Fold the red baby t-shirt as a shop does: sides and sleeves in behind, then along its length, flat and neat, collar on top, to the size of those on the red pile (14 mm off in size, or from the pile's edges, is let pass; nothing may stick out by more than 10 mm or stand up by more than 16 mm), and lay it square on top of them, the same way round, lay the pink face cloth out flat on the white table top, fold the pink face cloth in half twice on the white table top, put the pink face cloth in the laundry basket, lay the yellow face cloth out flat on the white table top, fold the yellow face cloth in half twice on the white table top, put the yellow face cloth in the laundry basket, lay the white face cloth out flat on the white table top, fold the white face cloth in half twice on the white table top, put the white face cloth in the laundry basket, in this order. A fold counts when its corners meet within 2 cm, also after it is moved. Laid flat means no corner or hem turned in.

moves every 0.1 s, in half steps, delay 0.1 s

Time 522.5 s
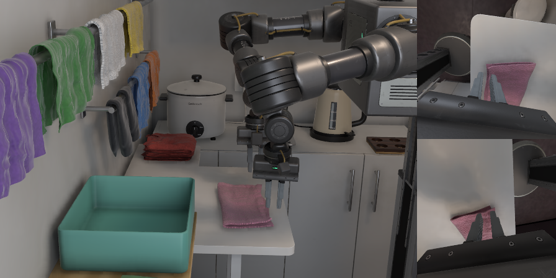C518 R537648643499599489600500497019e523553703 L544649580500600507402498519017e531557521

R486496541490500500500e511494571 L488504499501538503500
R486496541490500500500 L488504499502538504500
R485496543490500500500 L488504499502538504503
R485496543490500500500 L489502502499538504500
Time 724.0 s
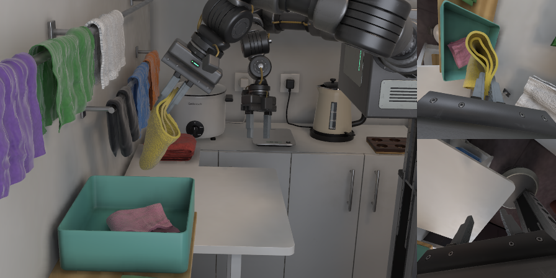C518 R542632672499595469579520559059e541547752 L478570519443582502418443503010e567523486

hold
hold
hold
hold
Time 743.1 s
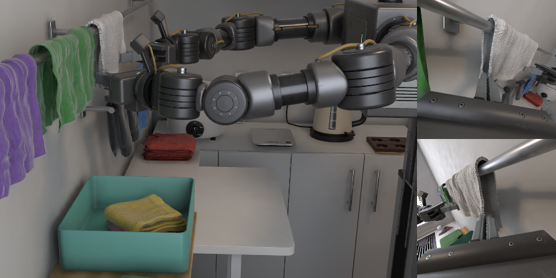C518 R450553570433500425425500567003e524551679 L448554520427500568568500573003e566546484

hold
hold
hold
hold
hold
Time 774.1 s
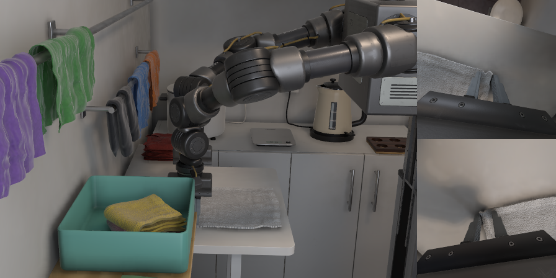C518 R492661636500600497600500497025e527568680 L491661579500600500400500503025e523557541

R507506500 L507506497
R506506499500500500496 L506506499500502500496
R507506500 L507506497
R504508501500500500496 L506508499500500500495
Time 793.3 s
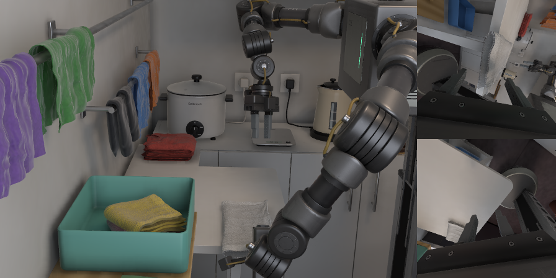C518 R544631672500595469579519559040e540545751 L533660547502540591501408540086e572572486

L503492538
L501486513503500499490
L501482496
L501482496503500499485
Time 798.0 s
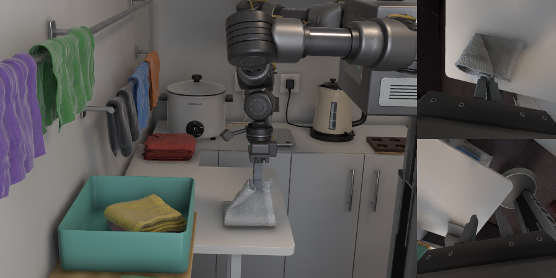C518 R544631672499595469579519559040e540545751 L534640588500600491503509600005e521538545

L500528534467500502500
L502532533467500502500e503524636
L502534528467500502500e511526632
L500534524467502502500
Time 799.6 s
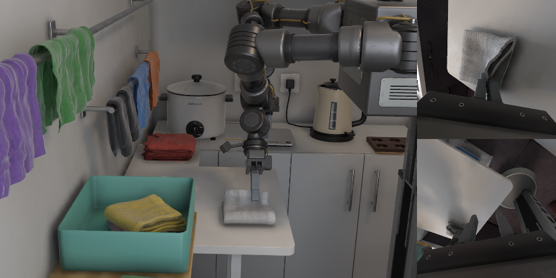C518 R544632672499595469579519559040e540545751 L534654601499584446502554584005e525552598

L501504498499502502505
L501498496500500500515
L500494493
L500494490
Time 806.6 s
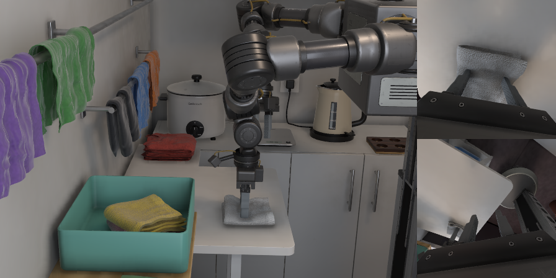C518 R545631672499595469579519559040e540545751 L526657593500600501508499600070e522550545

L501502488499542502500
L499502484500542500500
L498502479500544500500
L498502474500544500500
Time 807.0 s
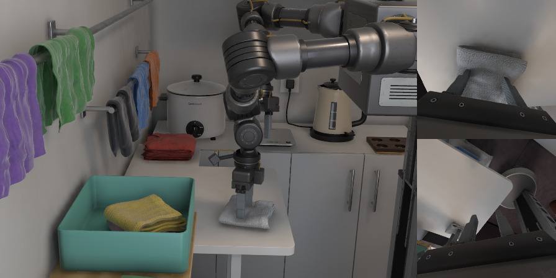C518 R545631672499595469579519559040e540545751 L526658591500600501535500594070e522549544

L499502473500544500500
L499504470500542500500
L498504467500542500500
L498502464500542500500
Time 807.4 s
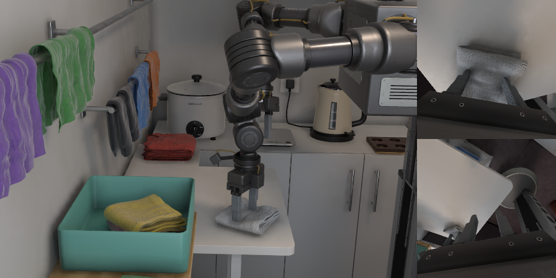C518 R545631672499595469579519559040e540545751 L526658586500600501560499580070e523548539

L497502462500544500500
L497502462500544500500
L499504460498542499500
L499504460498542499500
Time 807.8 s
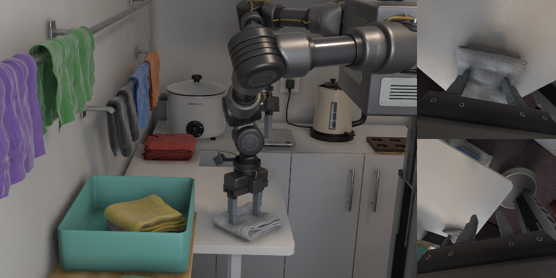C518 R545631672499595469579519559040e540545751 L526658579500600501580499560070e525546534

L499502460499542502500
L497502459500544500500
L497504459500544500500
L497504462500542500500
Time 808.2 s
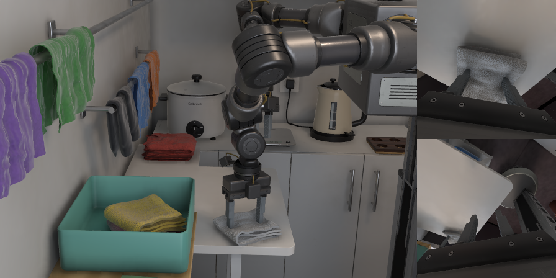C518 R545631672499595469579519559040e540545751 L525658572500600501594499535070e527545528

L499502463500542500500
L499502463498542499500
L500504466498542499500
L498504467499530502500
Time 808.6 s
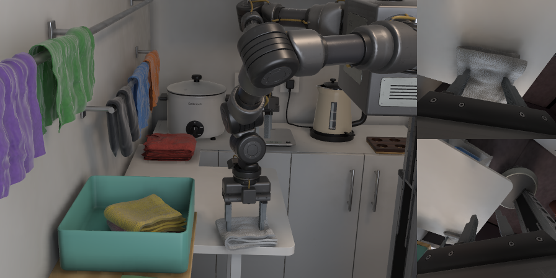C518 R545631672499595469579519559040e540545751 L525658565501600501600499507070e529543523

L499502470
L499502477500504500500
hold
hold
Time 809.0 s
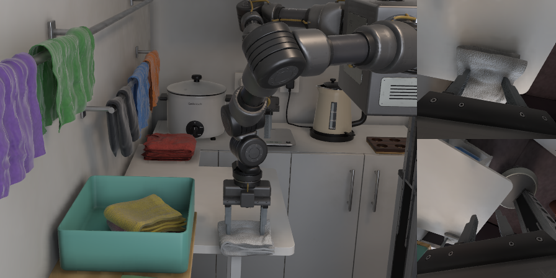C518 R545631672499595469579519559040e540545751 L525658561500600501600500497070e532543519

hold
L499468497497490501500e507492486
L500438493497480501503e522482469
L502442490503470499500e533490450
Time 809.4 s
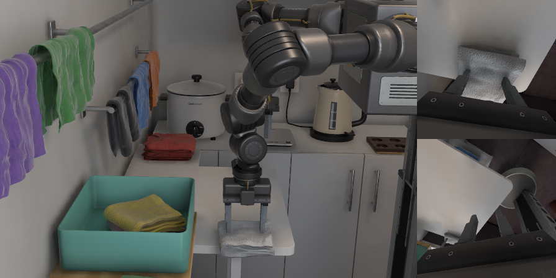C518 R544631672500595469579519559040e540544751 L525654560500600500600500501070e532542518

L510472485508466496505e538518446
L510486485512464494500e542526439
L511494484513462492503e544526443
L510494482513462495500e543516449
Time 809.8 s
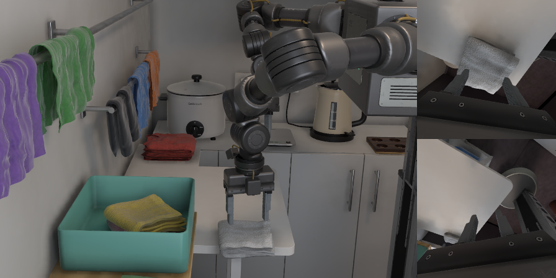C518 R545631672499595469579519559040e540545751 L526648558502600506597496523078e539543507

L511494484513462495503e542510454
L510490485513464495500e542506456
L512490486515464493500
L510492485513464495500
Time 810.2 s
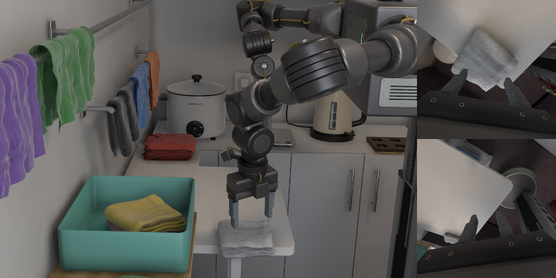C518 R545631672499595469579519559040e540545751 L528646554504599516588489546081e548546498

L510492485513464495505
L509492484512464494500
L510492485515464493503
L510490485515464493500
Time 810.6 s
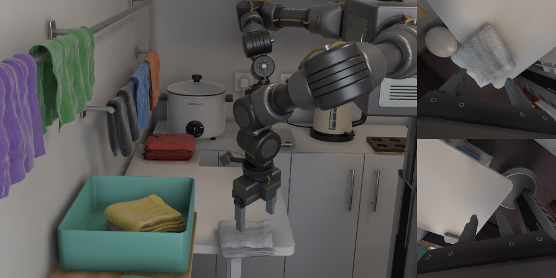C518 R544631672499595469579519559040e540545751 L530645552503597525574481565089e556547490

L509490484513464495503
L509490484512464494500
L509492484512464494500
L509492484513464495500
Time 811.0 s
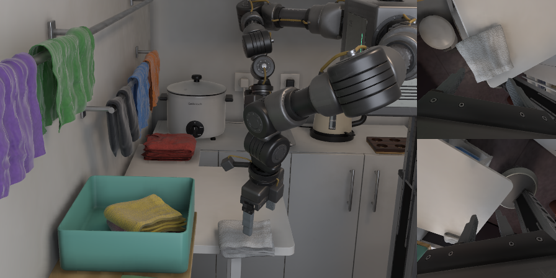C518 R545631672499595469579519559040e540545751 L532643548499594534555472579092e566548484

L509494484513464495503
L509500487518466495500
L510508490521470495500
L511516491523472494500
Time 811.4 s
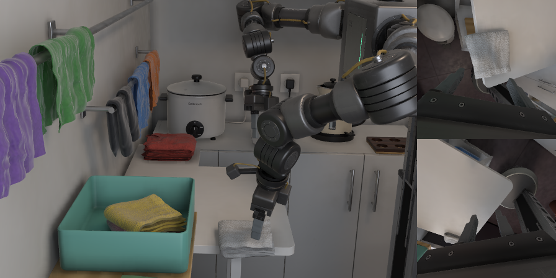C518 R545631672499595469579519559040e540545751 L534643546494590543534462586095e576549479

L508516491523474494500
L508516491523472494500
L508516491523472494503
L510516490523472494500
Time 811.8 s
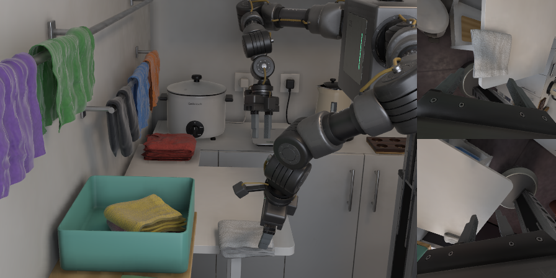C518 R544631672500595469579519559040e540545751 L535646544488583555516447583095e584552476

L510516490523474494500
L508514491523474494500
L508514491523472494500
L507514490523472494500
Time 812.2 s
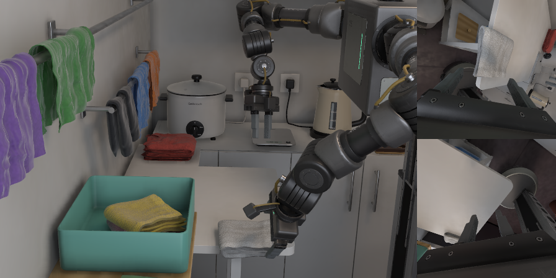C518 R545631672499595469579519559040e540545751 L537649542480574564499434575098e591554474

L508516489525472495500
L508516489525472495500
L508516489523472494500
L506514487523472494500
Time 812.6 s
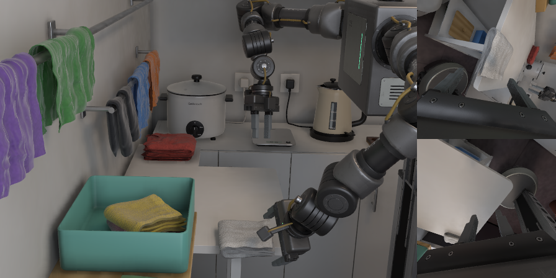C518 R545631672499595469579519559040e540545751 L538652540470564571484423562098e595556474

L505516489522474496500
L502524497525478503500
L495532507526484511500
L492538511527486514500
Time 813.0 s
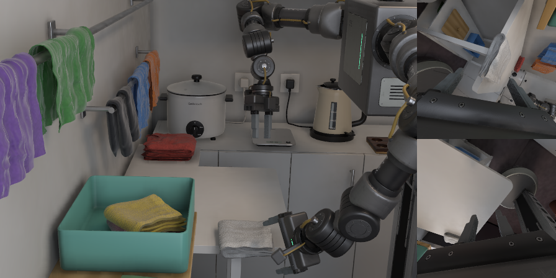C518 R545631672499595469579519559040e540545751 L539656539459552575474415545098e595560474

L492536511526488515500
L496522509516492511500
hold
hold
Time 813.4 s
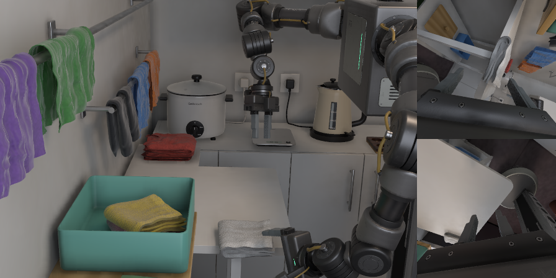C518 R544631672500595469579519559040e540545751 L538662540450538578479407531098e590573478

hold
hold
L488500524502498501500
L478498546503498502497
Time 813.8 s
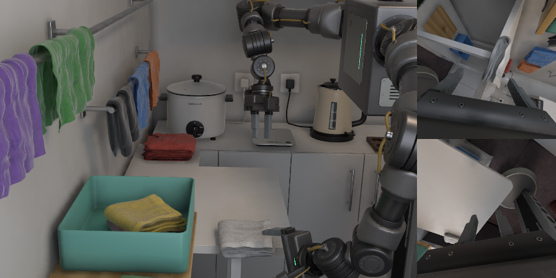C518 R544631672499595469579519559040e540545751 L538661541450538578479407531098e590573478

L471496563505498503500
L472494558503500502487
L484488537502500501500
L495482511500500500490
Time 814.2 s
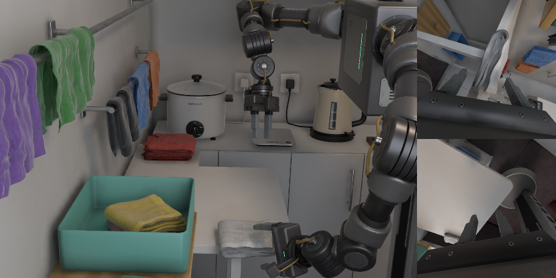C518 R544632672500595469579519559040e540545751 L533661552449534579481406529085e587577481

L503478495
L505478493500500500492
L503480495
L501484498502500501491
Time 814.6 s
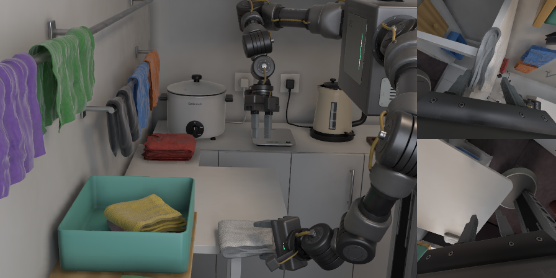C518 R545631672499595469579519559040e540545751 L533657551448535578481406529066e588574480

L500486500
L502488501500500500500
L502490501
hold
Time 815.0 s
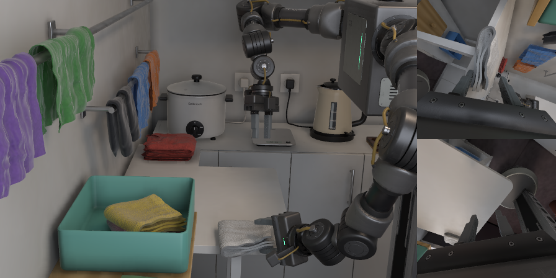C518 R544631672500595469579519559040e540545751 L533654551448534578481406528057e589572479

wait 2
L501504498500500500491
L502510497500500500482
L502512497
L502512497500500500473
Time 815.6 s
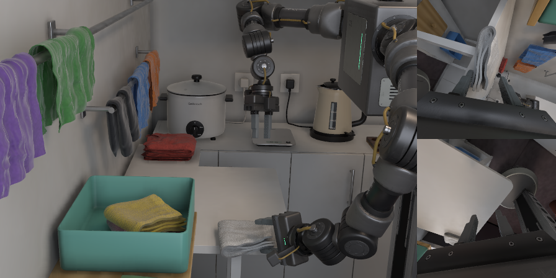C518 R544631672499595469579519559040e540545751 L533655551448534578481406529057e589572478

L501510498
L502510497500500500490
L502510497
L503512495499500502490
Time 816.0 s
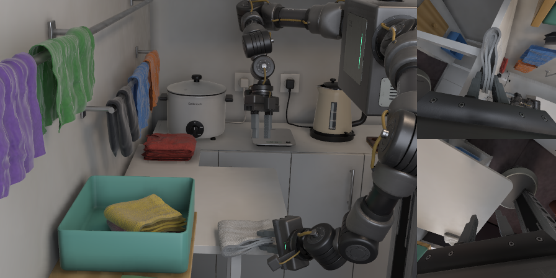C518 R544631672499595469579519559040e540545751 L534657551448534578481406528020e589574479

L502512497499500502490
L502510497500500500494
L501506498500500500494
L500502500500500500495
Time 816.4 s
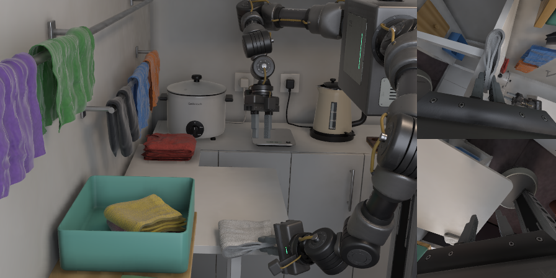C518 R545631672499595469579519559040e540545751 L534659550448534578481406529011e588575480

L500502500500500500495
L500502500500500500495
hold
hold
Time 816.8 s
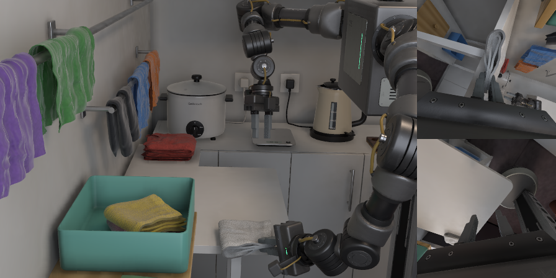C518 R545631672499595469579519559040e540545751 L534659550448534578482406528010e588576480

hold
L498476506495500494500
L497450515490498490500e508446481
L495432521487498491500e514430476
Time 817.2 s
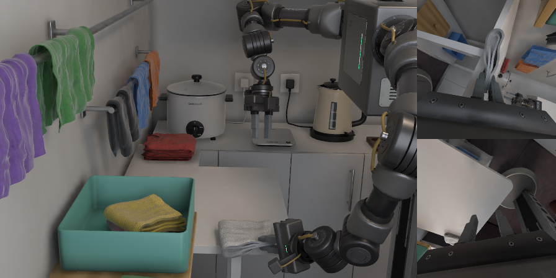C518 R544632672500595469579519559040e540545751 L534657550449536578480407530009e589574479

L497432522487498491500
L494434520487496491500
L491434516488492489500
L489436516488490489500
